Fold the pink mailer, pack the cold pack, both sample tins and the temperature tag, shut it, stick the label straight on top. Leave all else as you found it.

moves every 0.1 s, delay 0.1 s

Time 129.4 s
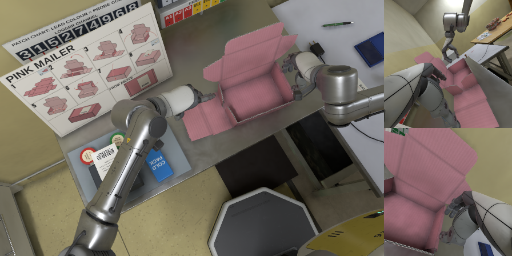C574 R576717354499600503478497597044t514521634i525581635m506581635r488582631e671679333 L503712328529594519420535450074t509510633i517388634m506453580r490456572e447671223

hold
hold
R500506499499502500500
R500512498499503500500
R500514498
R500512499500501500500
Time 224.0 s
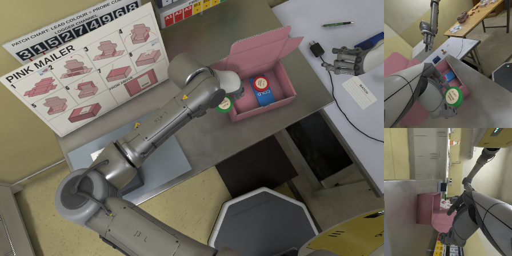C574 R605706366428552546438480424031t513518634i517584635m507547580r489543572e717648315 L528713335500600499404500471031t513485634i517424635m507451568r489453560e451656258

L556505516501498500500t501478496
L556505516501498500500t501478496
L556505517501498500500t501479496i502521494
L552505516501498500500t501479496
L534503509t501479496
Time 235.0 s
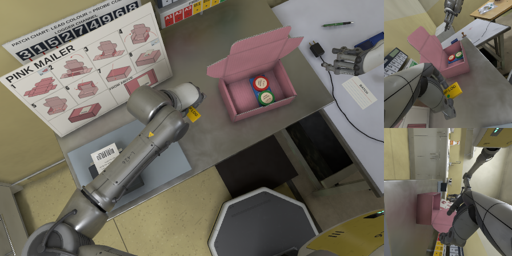C574 R604706366428552546438480424031t513518634i517584635m507547580r489543572e717648315 L501715328500600501423500437015t516472622i518428623m507452568r489454561e441652233

L548501515499516500500t500493498
L549503519500513500500t500493498
L549505521500510499500t500493499
L548505522500508500500t500492498i501507498
L548505522500507500500t500492498
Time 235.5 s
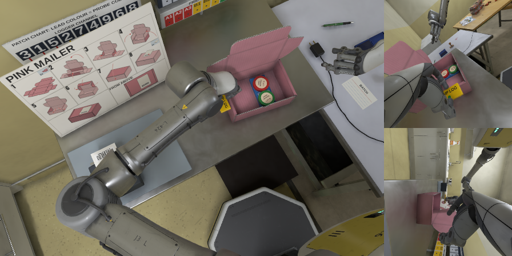C574 R605706366428552546438480424031t513518634i517584635m507547580r489543572e717648315 L525717337500600499410500457014t516471622i518429623m507452568r489454561e450659255

L548505522501507500500t500491497e531509541
L545506520501507500500t500491498e531507537
L528503512t500491498e521504524
L510500503t500492498i501507498
L499499499501500499500t500492497
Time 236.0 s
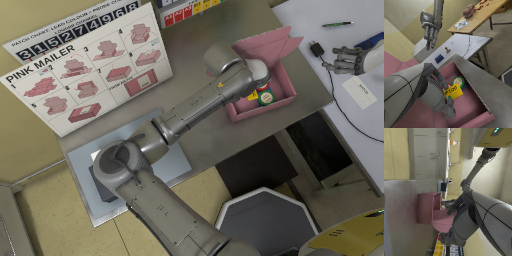C574 R605706366428552546438480424031t513518634i517584635m507547580r489543572e717648315 L546720347499600499406499467014t516471623i518429623m507452568r489454561e465663274

Lt500492497
L499499498t500492497
Lt500492498
L500502499t500492498
L499518501t500492498
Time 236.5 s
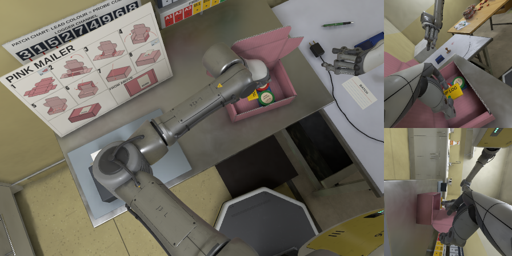C574 R605706366428552546438480424031t513518634i517584635m507547580r489543572e717648315 L545719347500600499406500467014t516471623i518430623m507452568r489454561e465663274

L498536502t500491497
L498546501t500491497
L499544499t500491497
L499531498t500491497
L500516498t500491497
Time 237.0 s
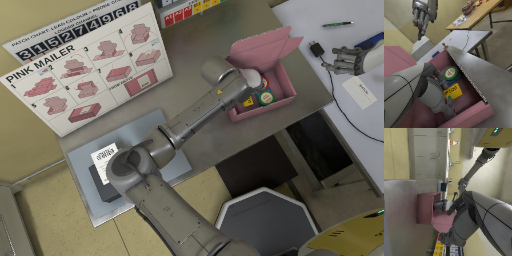C574 R605706366428552546438480424031t513518634i517584635m507547580r489543572e717648315 L545738348501600499406500467014t516471623i518430623m507452568r489454561e469671273

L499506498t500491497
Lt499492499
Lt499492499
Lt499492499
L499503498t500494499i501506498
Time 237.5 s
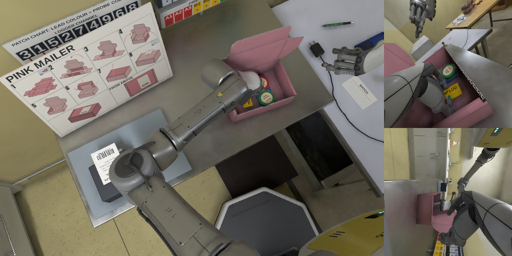C574 R605706366428552546438480424031t513518634i517584635m507547580r489543572e717648315 L545740348500600500406500467014t516471621i518429623m507452568r489454561e470673272

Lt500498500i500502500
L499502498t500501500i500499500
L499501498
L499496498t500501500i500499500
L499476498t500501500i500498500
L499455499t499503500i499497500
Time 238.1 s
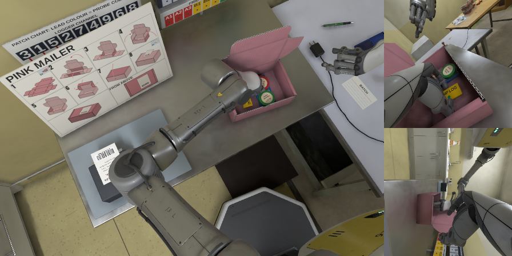C574 R605706366428552546438480424031t513518634i517584635m507547580r489543572e717648315 L545740348500600500406500467016t516472621i518428623m507452568r489454561e470673272

L499443498t499507500i499493500m500501505r500502505
L495444496i499493500m500502508r500501506
L481455489t499504501m500502508r500501506
L467467482m500500506r500501506
L456480476m500499504
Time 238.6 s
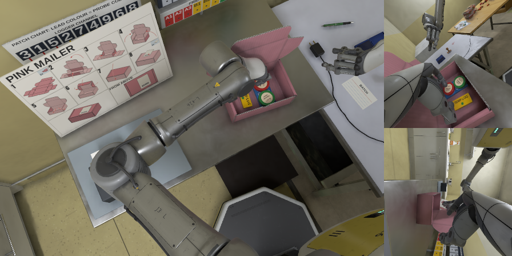C574 R605706366428552546438480424031t513518634i517584635m507547580r489543572e717648315 L542716346500600500406500467026t515479622i517420623m507454575r489455566e462661272

L454489475m500499503e472481469
L469495483
L488498493r500500501
L499500498
hold
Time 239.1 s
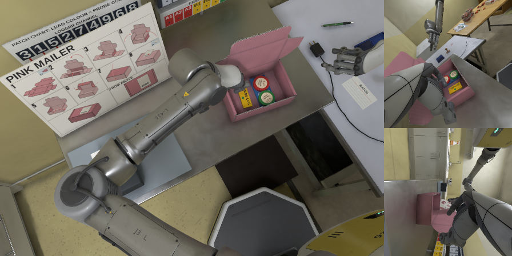C574 R604706366428552546438480424031t513518634i517584635m507547580r489543572e717648315 L525710338501600500406501467027t515479622i517419623m507453580r489456571e451654260

hold
Lt499502503i499496505
Lt498510509i499486510
Lt495522511i499476511
Lt495525507i501476505
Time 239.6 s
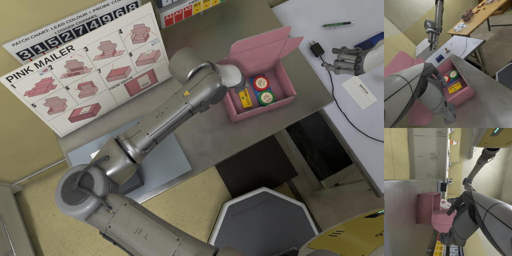C574 R605706366428552546438480424031t513518634i517584635m507547580r489543572e717648315 L526710338500600500406500467033t514483627i515413629m507453580r489456571e451654260

Lt497520501i502487501
Li501494499
hold
hold
hold
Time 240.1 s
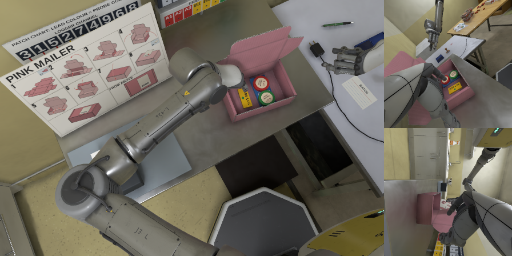C574 R605706366428552546438480424031t513518634i517584635m507547580r489543572e717648315 L526710338500600499406500467073t509510633i516389634m507453580r489456571e451654260

L497498498507503499500t501496501i500505501
L494498497515506499500t501492501i500508501
L492498496518507498500t502490501i500510501
L492498496518506498500t502490500i500510500
L493498497518506498500t502490500i500510500
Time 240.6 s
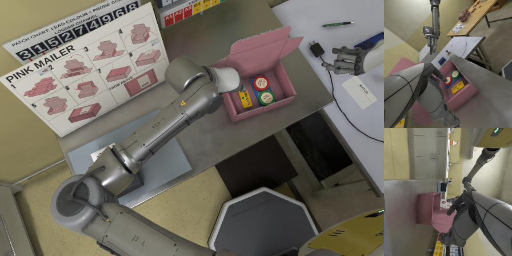C574 R605706366428552546438480424031t513518634i517584635m507547580r489543572e717648315 L524709338503598519404508475059t510501634i516398636m507453580r489456571e448657251

L494499498518507498500t502490500i500510500
L494499498518507497500t502489500i500510500
L493499498518507497500t502489500i500510500
L493499498518507498500t500493500m500500499r500500499
R497499498 L493499499518507498500t500502500i500501500m499500500r501500500
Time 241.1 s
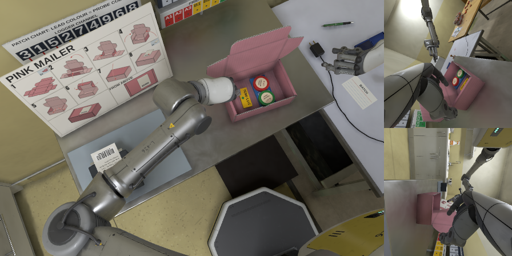C574 R605706366428552546438480424031t513518634i517584635m507547580r489543572e717648315 L521709339510589545402517489036t513486634i516413636m507453580r489456571e445659241

R484499498 L494499499518507498500t500501500i500501500
R468499498 L493499499518507497500i500504500m500500501
R460499498 L493499499518507497500t501487499i501515498m501500498r500500498
R461498498 L493499500518507498500t500499500i499500500m501500500r499500500
R475498497 L494498500518507498500t500499500i500497500m500500501
